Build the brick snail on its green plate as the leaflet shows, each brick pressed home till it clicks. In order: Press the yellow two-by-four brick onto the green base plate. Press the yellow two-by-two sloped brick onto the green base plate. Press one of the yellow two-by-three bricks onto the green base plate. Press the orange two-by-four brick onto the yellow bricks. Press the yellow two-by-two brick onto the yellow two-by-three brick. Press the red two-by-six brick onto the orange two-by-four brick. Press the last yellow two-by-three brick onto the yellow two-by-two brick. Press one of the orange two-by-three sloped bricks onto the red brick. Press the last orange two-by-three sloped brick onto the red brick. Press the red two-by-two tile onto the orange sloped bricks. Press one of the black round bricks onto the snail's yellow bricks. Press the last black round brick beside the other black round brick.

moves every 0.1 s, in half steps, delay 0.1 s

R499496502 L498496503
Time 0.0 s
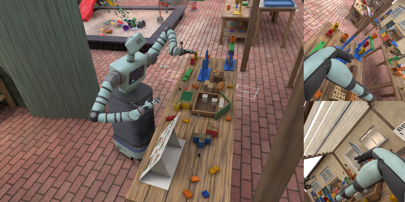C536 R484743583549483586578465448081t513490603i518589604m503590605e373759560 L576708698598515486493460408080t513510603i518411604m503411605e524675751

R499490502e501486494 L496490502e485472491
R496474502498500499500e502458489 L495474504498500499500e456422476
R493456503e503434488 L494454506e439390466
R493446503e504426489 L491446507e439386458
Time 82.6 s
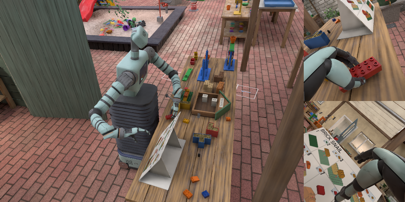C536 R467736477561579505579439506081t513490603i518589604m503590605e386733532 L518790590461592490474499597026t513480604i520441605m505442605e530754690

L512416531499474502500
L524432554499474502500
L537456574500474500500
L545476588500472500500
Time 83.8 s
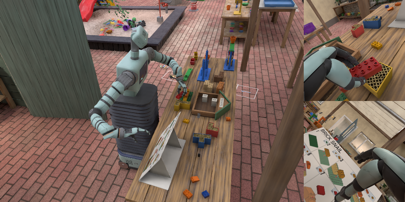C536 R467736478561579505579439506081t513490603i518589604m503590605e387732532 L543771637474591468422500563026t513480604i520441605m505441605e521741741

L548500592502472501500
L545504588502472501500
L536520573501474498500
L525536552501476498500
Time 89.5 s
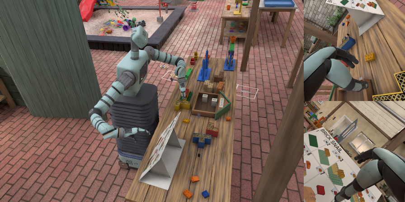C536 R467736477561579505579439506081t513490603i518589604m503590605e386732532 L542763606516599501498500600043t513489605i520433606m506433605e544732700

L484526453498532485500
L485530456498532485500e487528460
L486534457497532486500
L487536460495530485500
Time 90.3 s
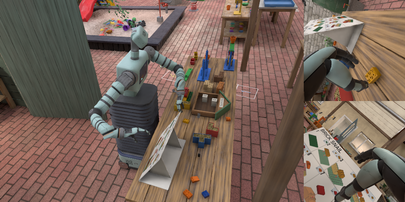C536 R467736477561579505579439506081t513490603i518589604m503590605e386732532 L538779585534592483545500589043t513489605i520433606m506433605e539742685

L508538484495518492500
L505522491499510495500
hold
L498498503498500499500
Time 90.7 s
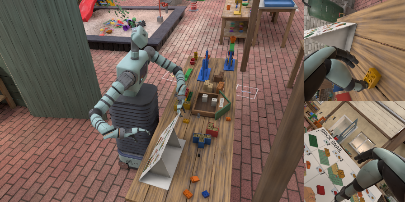C536 R468736477561579505579439506081t513490603i518589604m503590605e386732532 L540785582536591478553499585043t513489605i520433606m506433605e538743683

hold
hold
L507518497500498500500
L511538493500494500500
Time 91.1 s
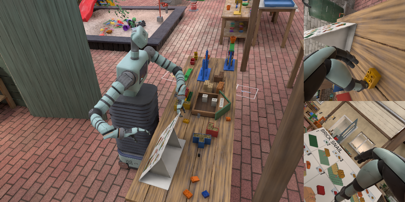C536 R467736478561579505579439506081t513490603i518589604m503590605e386732532 L540787582536591478552500585043t513489605i520433606m506433605e537744683

L511540490500494500500
L511536493500496500500t500499500i500501500
L510530495t500494499i499503499m500502499
L507522497t500497500i500503500m500502500
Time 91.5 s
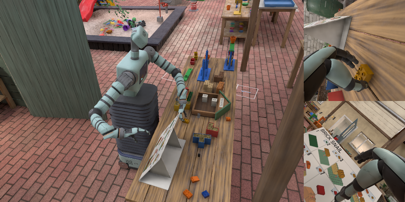C536 R467736477561579505579439506081t513490603i518589604m503590605e386732532 L543796580537591479550500587041t513488605i520434606m506434605e534747680

L505512499t500495500i500505500m500505500
L503504499t500496500i500505500
Lt500496500i500505500m500505500
Lt500495500i500506500m500505500
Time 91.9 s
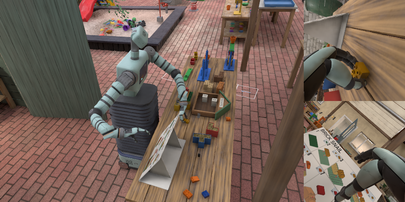C536 R467736477561579505579439506081t513490603i518589604m503590605e386732532 L544798579537591479550500587031t513482605i520439605m506439605e534748679

Lm500505500
Lt500493498i499503499m500502499
Lt501484496i499506498m499505498
Lt502478493i499509497m499508496
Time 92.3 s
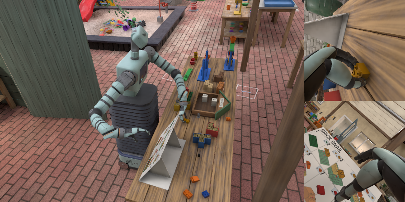C536 R467736477561579505579439506081t513490603i518589604m503590605e386732532 L544798579537591479550500587027t513481604i520441605m506440605e534748679

L499492502
L499470502500498500500t502479494i499512497m500510497
L499444502500492500500
L498426503500480500500
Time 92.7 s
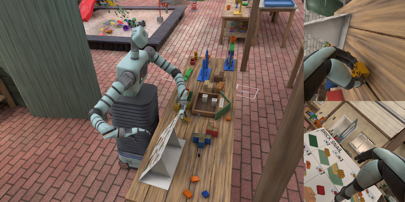C536 R467736477561579505579439506081t513490603i518589604m503590605e386732532 L544792579537591480547500588026t513480604i521441605m506441605e535746680

L500418504500470500500
L501422517498466499500
L504434535498464499500
L507454558500462500500
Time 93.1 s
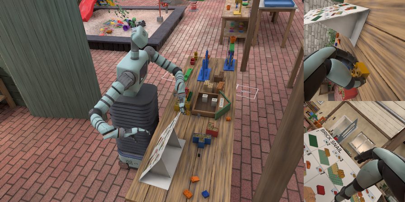C536 R467736477561579505579439506081t513490603i518589604m503590605e386732532 L545776583542590490524500597026t513480604i521441605m506441605e537743683

L511470574500462500500
L514482581500464500500
L514490581502464501500
L513494583502464501500e483522551
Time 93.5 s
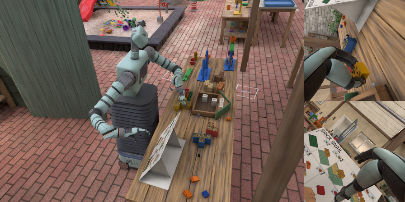C536 R467736478561579505579439506081t513490603i518589604m503590605e386733532 L547771601543590501496500600026t513480604i521441605m506441605e537746694

L515496584500462500500e481522551
L515498584500462500500
L515498584502464501500
L515498584502464501500
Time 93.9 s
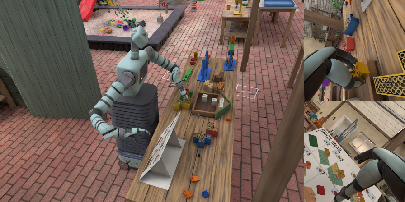C536 R467736477561579505579439506081t513490603i518589604m503590605e386733532 L551770619540591513468501595026t513480604i521441605m506441605e533750706

L513498583502462501500
L513498583502462501500
L515498584503464499500
L515500584503464499500
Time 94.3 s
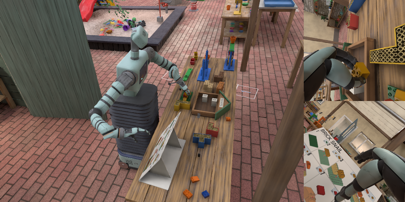C536 R467736477561579505579439506081t513490603i518589604m503590605e386733532 L554770637535591524443501582026t513480604i521441605m506441605e527752717

L515500584502462501500
L515500584502462501500
L515500584502464501500
L515502584500464500500e474496543
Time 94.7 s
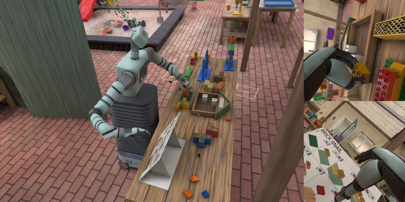C536 R467736478561579505579439506081t513490603i518589604m503590605e386733532 L557770656527591532422500563026t513480604i521441605m506441605e521753726

L516506586502462501500e474494543
L515510584502464501500
L515518577503466499500
L510532553503472499500
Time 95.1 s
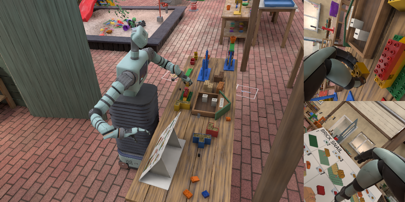C536 R467736478561579505579439506081t513490603i518589604m503590605e386732532 L560772674517591539408500540026t513480604i521441605m506441605e515752735

L503540525500480500500
L501526510500490500500
hold
hold
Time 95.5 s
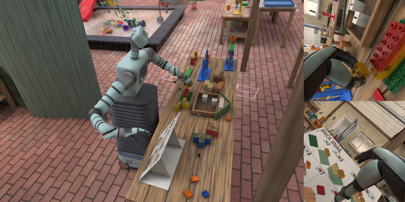C536 R468736477561579505579439506081t513490603i518589604m503590605e387733532 L561778677513590541405500531026t513480604i521441605m506441605e512754736

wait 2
L496502500
L494510499501500498500
L496522500
L499528502
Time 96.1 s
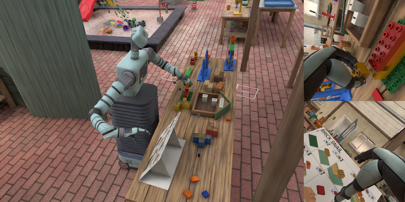C536 R467736477561579505579439506081t513490603i518589604m503590605e387732532 L560780676514590541405500531026t513480604i521441605m506441605e511754736

L499524502
L498514499
L498510499
L497508501
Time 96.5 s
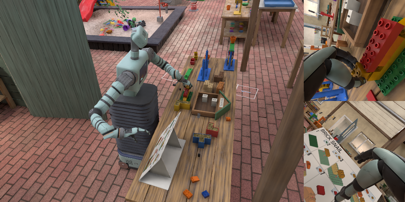C536 R467736478561579505579439506081t513490603i518589604m503590605e387732532 L560785676514590541405500531026t513480604i521441605m506441605e511755736

hold
hold
L499506502
L500510504t503480494i498511497
